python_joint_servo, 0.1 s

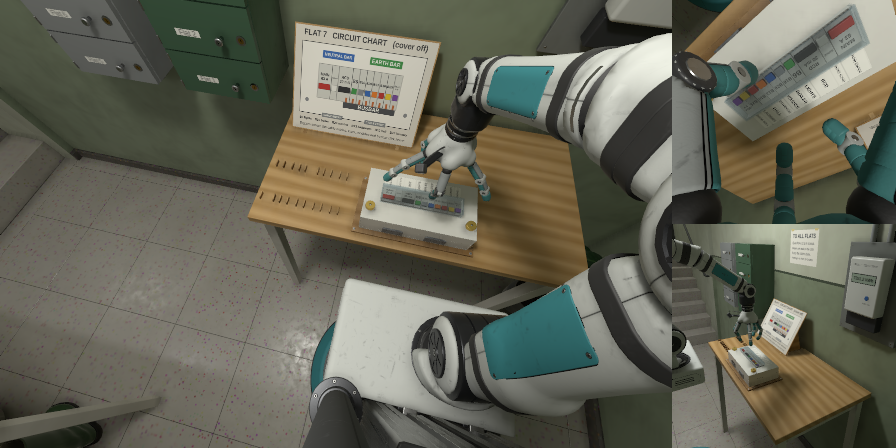R joints -9 -2 126 0 55 9, 441 62 207, 0 0 -100, 100 -1 0, 78, tips 0 -47 147, 110 -36 130, 27 38 147, -27 38 147, -112 -36 129. Torso joints 685. Base. Camera 2 201 760, 43 10 -90, 23 -97 0
arm.servo_j([-0.157, -0.031, 2.203, 0.004, 0.965, 0.163])
arm.gripper.move(0.078)
arm.move_thumb(0.000, -0.047, 0.147)
arm.move_index(0.110, -0.036, 0.130)
arm.move_middle(0.027, 0.038, 0.147)
arm.move_ring(-0.027, 0.038, 0.147)
arm.move_little(-0.112, -0.036, 0.129)
torso.move(0.685)
base.move(0.000, 0.000, 0.000)

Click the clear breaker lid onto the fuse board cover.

arm.servo_j([-0.164, -0.102, 2.207, 0.005, 1.037, 0.171])
arm.move_index(0.112, -0.037, 0.129)
arm.move_ring(-0.028, 0.039, 0.147)
